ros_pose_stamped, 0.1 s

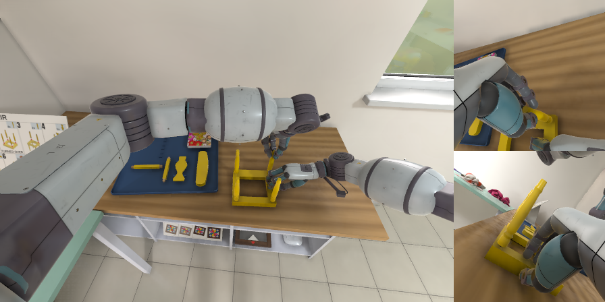R 632 -141 35, -2 57 -82, -5 82 57, 18, tips 21 38 153, 30 77 154, 5 77 155. L 698 -121 154, -14 -8 -99, -83 -53 16, 2, tips 22 -48 152, 34 -73 153, 9 -67 153. Base. Head 6 46. Camera 183 8 685, 69 7 -72, 10 -99 0
right_pose: {position: {x: 0.6315, y: -0.1412, z: 0.0353}, orientation: {x: 0.025, y: -0.954, z: -0.299, w: 0.003}}
right_gripper: {position: 0.0183}
right_thumb: {thumb_x: 0.0214, thumb_y: 0.0385, thumb_z: 0.1530}
right_index: {index_x: 0.0300, index_y: 0.0772, index_z: 0.1543}
right_middle: {middle_x: 0.0055, middle_y: 0.0772, middle_z: 0.1546}
left_pose: {position: {x: 0.6980, y: -0.1208, z: 0.1542}, orientation: {x: 0.873, y: -0.481, z: -0.042, w: 0.070}}
left_gripper: {position: 0.0022}
left_thumb: {thumb_x: 0.0217, thumb_y: -0.0476, thumb_z: 0.1519}
left_index: {index_x: 0.0338, index_y: -0.0729, index_z: 0.1535}
left_middle: {middle_x: 0.0087, middle_y: -0.0674, middle_z: 0.1532}
base: {forward: 0.0000, left: 0.0000, turn_left: 0.000}
head: {pan: 0.105, tilt: 0.803}

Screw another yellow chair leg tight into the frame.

right_pose: {position: {x: 0.6311, y: -0.1415, z: 0.0280}, orientation: {x: 0.023, y: -0.956, z: -0.293, w: 0.007}}
right_gripper: {position: 0.0151}
right_thumb: {thumb_x: 0.0211, thumb_y: 0.0386, thumb_z: 0.1534}
right_index: {index_x: 0.0300, index_y: 0.0773, index_z: 0.1543}
right_middle: {middle_x: 0.0057, middle_y: 0.0705, middle_z: 0.1535}
left_pose: {position: {x: 0.7002, y: -0.1196, z: 0.1543}, orientation: {x: 0.718, y: -0.691, z: -0.062, w: 0.060}}
left_gripper: {position: 0.0000}
left_thumb: {thumb_x: 0.0227, thumb_y: -0.0601, thumb_z: 0.1474}
left_index: {index_x: 0.0328, index_y: -0.0674, index_z: 0.1517}
left_middle: {middle_x: 0.0083, middle_y: -0.0618, middle_z: 0.1505}
